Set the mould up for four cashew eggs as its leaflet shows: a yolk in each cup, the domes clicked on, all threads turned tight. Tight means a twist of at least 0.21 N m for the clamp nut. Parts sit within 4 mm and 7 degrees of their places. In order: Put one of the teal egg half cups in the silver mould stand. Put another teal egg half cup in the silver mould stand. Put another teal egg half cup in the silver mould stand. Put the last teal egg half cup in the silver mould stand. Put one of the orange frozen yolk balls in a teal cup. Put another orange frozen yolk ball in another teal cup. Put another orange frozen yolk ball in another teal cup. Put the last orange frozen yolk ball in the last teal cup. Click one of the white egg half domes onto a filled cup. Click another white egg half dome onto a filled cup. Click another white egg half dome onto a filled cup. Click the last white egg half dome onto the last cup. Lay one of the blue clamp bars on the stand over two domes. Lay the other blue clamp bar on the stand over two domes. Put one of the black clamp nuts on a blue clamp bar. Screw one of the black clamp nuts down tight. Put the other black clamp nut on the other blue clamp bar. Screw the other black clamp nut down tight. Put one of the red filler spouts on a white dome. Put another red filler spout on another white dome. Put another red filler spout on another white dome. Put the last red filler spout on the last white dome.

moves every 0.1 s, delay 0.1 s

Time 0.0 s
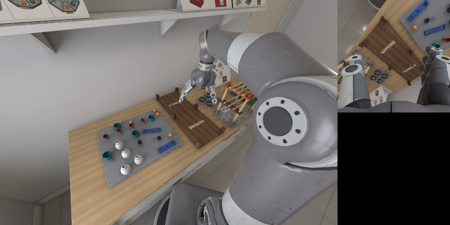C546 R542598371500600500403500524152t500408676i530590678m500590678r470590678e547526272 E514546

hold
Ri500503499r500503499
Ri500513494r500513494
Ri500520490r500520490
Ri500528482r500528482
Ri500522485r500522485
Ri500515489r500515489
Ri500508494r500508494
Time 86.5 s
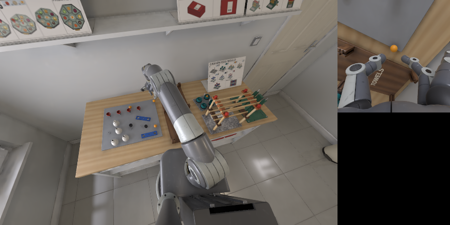C557 R464704430501600500438501579039t500467675i530624657m500530678r470625657e495590348 E495557

hold
hold
R501506500
R501514500
R500520500
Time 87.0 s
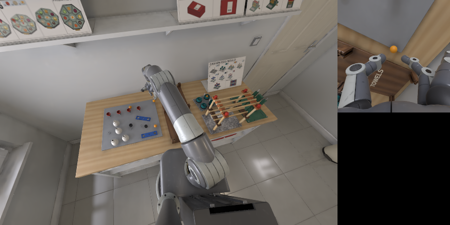C557 R465707431500600500438500578039t500467675i530624657m500530678r470625657e495592349 E495557

R500523500
R500523500
R500521500
R500517500
R500513499
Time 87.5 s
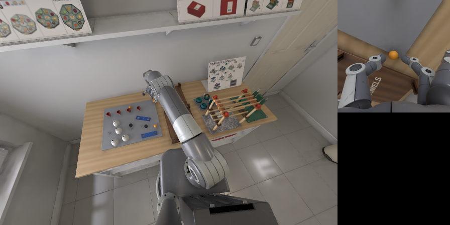C557 R465719430501600500438501579039t500467675i530624657m500530678r470625657e495600351 E495557

R500506500
R500502500
hold
hold
Rt500504500m500495500
hold
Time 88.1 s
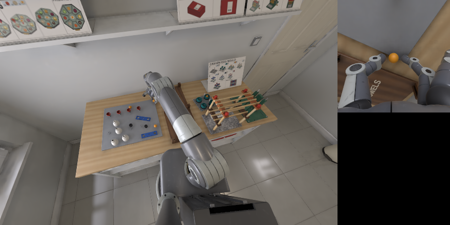C557 R465721430500600500438500578038t500468675i530624657m500530678r470625657e495601351 E495557

Rt500504500
Rt500504500m500495500
Rt500504500m500495500
Rt500504500
Rt500504500m500495500
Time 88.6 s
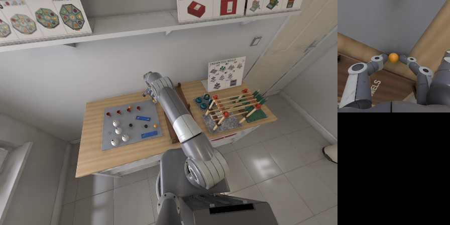C557 R465721430500600500438500578026t500474675i530624657m500523678r470625657e495601351 E495557

Rt500501500m500498499
Rt500503499i500498502m500493498r500498502
Rt500504498i500493506m500491496r500493506
R500495500i500492507m500492497r500492507
R500487500t500506498i500491507m500491497r500492507
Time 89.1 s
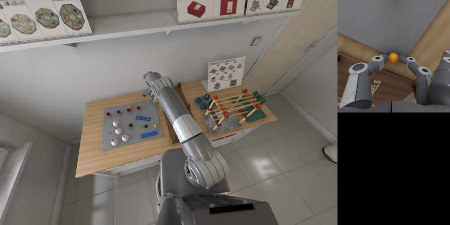C557 R465720430500600500438500579023t500474675i530619662m500521677r470620662e495601351 E495557

R504477500i500492506m500492498r500492506
R509469500i500492506r500492506
R519464501i500492505r500493505
R530465501499501500500t500505499i500493504r500494504
R538468501i500497502r500497502
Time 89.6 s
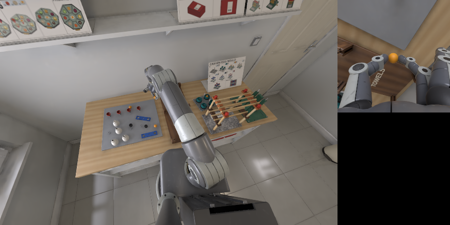C557 R473703431500600500438500579023t500475675i530607671m500521678r470609670e500585349 E495557

R542471501500501500500i500495503r500498501
R545476501500501500500i500494503r500497501
R547481501499502500500i500497502
R549487501i500497501r500496502
R550491502499501499500i500497501r500494503
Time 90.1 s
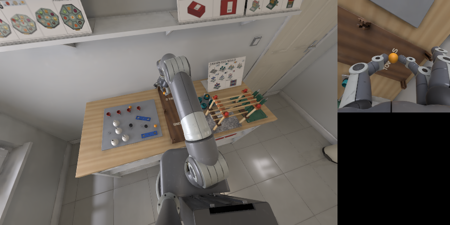C557 R498691431499600500440499580023t500474675i530602673m500521678r470604672e513571347 E495557

R550494502i500498501r500493504e519492501
R551496502500501499500i500497501
R551498501500502500500i500496501r500496502
R552500501499502500500i500497501
R552501501i500497501
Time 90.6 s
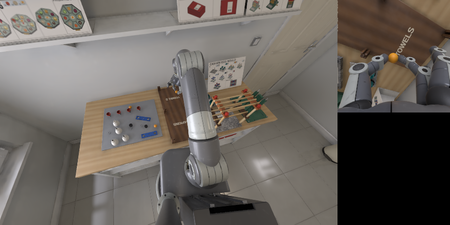C557 R526689432500600500442500582023t500474675i530596676m500521678r470597676e525568349 E495557

R550502502500501499500
R550503501500502499500r500499500
R551503501500502500500
R551503501
R551503501500501500500
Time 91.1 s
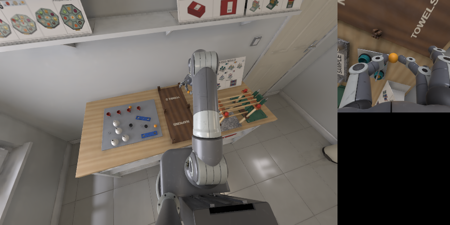C557 R555691433500600500444500583023t500474675i530595676m500521678r470595676e540569350 E495557

R550502502500502499500
R548502502
R540504501501501500500
R529507500
R516507500
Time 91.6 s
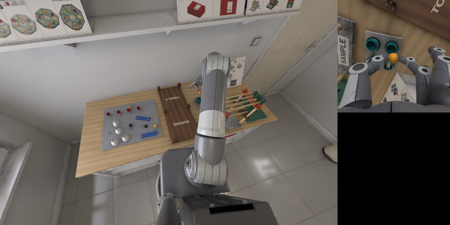C557 R578693433500600500446500584023t500474675i530595676m500521678r470595676e552574352 E495557

R506504500
hold
hold
hold
R499508501
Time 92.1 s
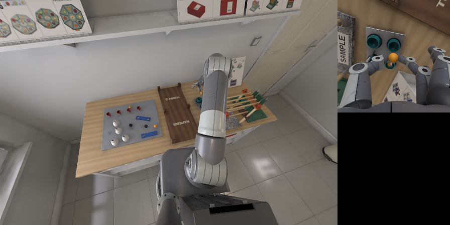C557 R580694433501600500446500584023t500474675i530595676m500521678r470595676e553575352 E495557

R499518501
R499527501
R499531500
R499528500
R500522500
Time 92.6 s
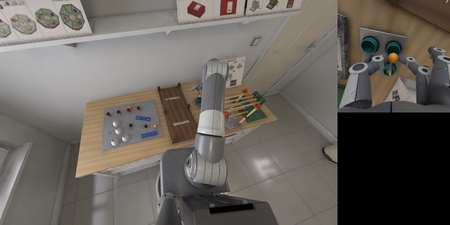C557 R579708434501600500446500584023t500474675i530595676m500521678r470595676e554584355 E495557

R500515499
R501509500
R500504500
hold
hold
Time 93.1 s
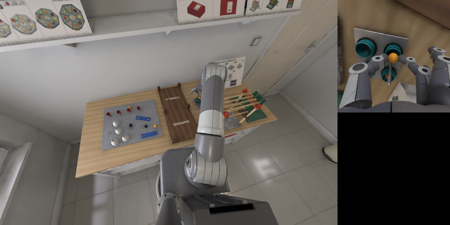C557 R579713434501600500446500584023t500474675i530595676m500521678r470595676e555587356 E495557

hold
Rt500504499m500494499
R501499500t500501500m500498500
R500498500t500499500m500501500
R500496500t500498500m500502499
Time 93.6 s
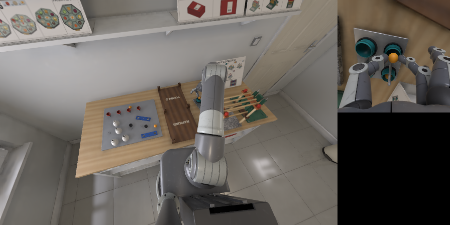C557 R579712434501600500446500584024t500474676i530595676m500522678r470595676e555586356 E495557

R499489499t500496500m500503499
R497482497499499500500t500495500m500504500e493487496
R485479490499496500500t500494500i500514493m500507500r500514492
R472481481500493500500t500497500i500517491r500520489
R462487474500490500500t500498500i500517490r500522486
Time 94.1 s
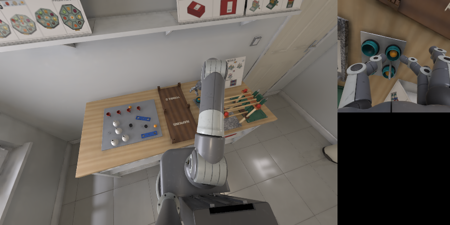C557 R573704429500600500441500581037t500468676i530605671m500528678r470606671e550576353 E495557

R457493470500488500500i500516489r500517488
R455497469499488500500i500514490r500511491
R455497469499488500500i500511492
R455497469499488500500
R456497469499489500500i500502498r500502498
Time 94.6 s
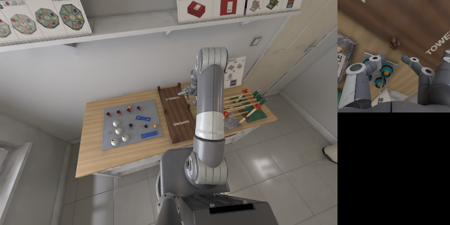C557 R548701412501600501424500565039t500467676i530624658m500530678r470623658e539560344 E495557

R455497469499489500500r500501499
R455497469499488500500i500502498
R456497469500488500500i500504497
R456497470500488500500
R455497469499488500500i500502498
